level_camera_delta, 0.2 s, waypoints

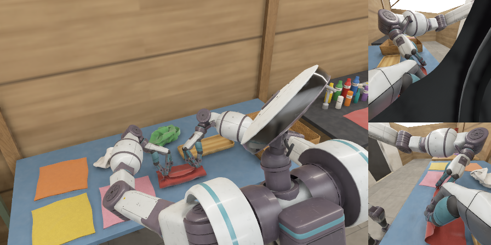R 21 1009 1149, 21 83 -51, -95 5 -31, 0, tips 21 51 153, 31 61 154, 4 61 154. L -138 1011 1104, 21 83 -51, -95 5 -32, 0, tips 19 -50 153, 30 -59 154, 5 -62 155. Base. Camera 1898, -2 55 84, 100 4 0

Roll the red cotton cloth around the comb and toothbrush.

R496499511504500501500t505534484i497477489m503490494 L496499510503500501500t506467485i498521490m502513493
